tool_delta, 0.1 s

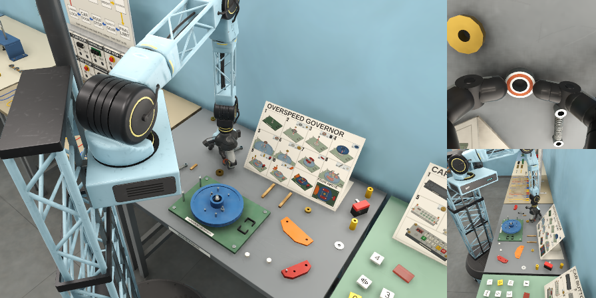R 13 1140 1224, 1 100 1, -39 0 92, 26, tips 0 -27 158, 30 109 169, 0 22 160, -30 109 170. Base. Camera 1151, 0 66 75, 100 0 0

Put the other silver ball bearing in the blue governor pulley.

R501498496501500500485t500509496i500492505m500486494r500500500 B500500500
